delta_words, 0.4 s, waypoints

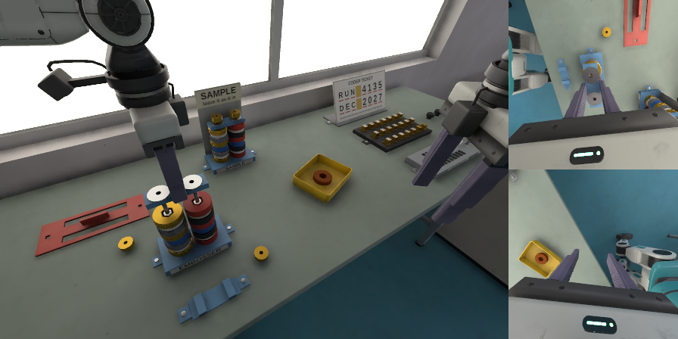R 296 276 246, 0 100 0, -14 0 -99, 69. L -140 286 276, 0 100 0, -48 0 87, 32. Base. Head -4 41. Camera 1328, 0 66 75, 100 0 0

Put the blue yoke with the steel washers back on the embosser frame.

R right 0 L right 1 down 6 near 1 tipaway 0 close 10 B500500500
